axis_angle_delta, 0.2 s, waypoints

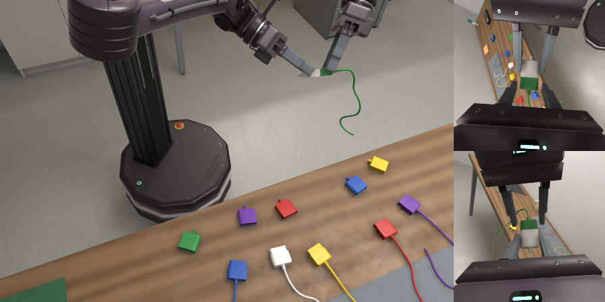R 525 -175 239, 92 -11 -38, 16 -78 61, 38. L 568 -157 250, -10 -62 -77, -16 78 -61, 52. Camera 599 -803 710, -24 58 -78, 92 39 1

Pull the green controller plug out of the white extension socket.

right position: 0.0 0.0 0.0; gripper: 0.0
left position: -0.1 -0.5 -0.6; rotation: -0.48 -0.58 0.66 0.1
